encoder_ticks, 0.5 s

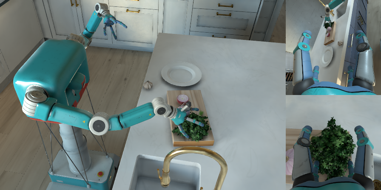R joints 71 13 -18 45 26 -55 145, 773 -125 106, 76 21 -61, -23 -79 -56, 126, tips 0 -72 123, 72 0 123, 0 72 123, -72 0 123. L joints -18 55 74 126 -49 87 -118, 239 427 277, 62 -71 -33, -77 -63 -8, 126, tips 0 73 123, 73 0 123, 0 -73 123, -73 0 123. Torso joints 445. Camera 704 -1046 1105, -14 73 -67, 98 19 -1
2860,2194,1843,2560,2347,1417,3693,126,0,-72,123,72,0,123,0,72,123,-72,0,123,1847,2678,2886,3483,1488,3041,707,126,0,73,123,73,0,123,0,-73,123,-73,0,123,445

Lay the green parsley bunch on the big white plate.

2857,2192,1842,2559,2345,1422,3694,94,0,-55,123,49,0,123,0,51,124,-50,0,124,1847,2678,2885,3483,1488,3040,707,126,0,73,123,73,0,123,0,-73,123,-73,0,123,445
